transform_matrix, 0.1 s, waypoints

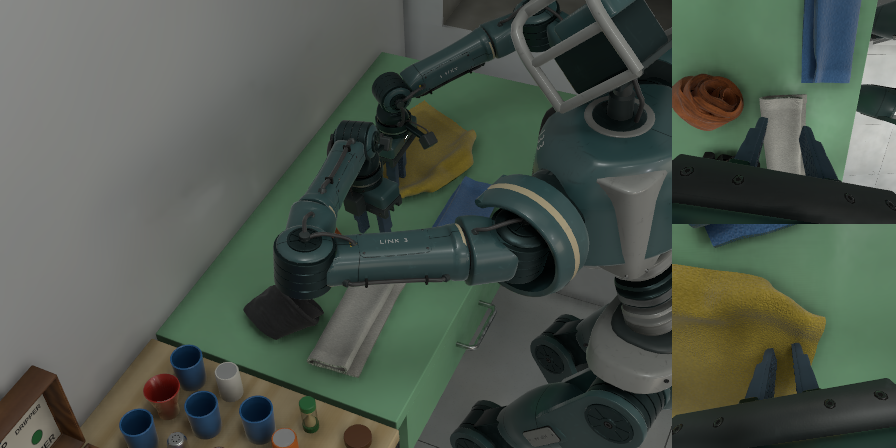R 510 -45 796, 0 -1 -100, -23 97 -1, 20. L 372 181 901, -5 -7 -100, -100 -2 6, 40. Base. Camera -533 1157 2174, 52 -51 -68, -75 -66 -8
right matrix: -0.973 -0.232 0.000 0.510 -0.232 0.973 -0.009 -0.045 0.002 -0.009 -1.000 0.796; gripper: 0.020
left matrix: 0.025 -0.998 -0.054 0.372 -0.997 -0.021 -0.072 0.181 0.071 0.055 -0.996 0.901; gripper: 0.040
base: 0.000 0.000 0.000

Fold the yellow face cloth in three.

right matrix: -0.974 -0.227 0.003 0.502 -0.227 0.974 -0.005 -0.018 -0.002 -0.005 -1.000 0.794
left matrix: -0.005 -1.000 -0.026 0.374 -0.997 0.007 -0.080 0.189 0.080 0.025 -0.996 0.903
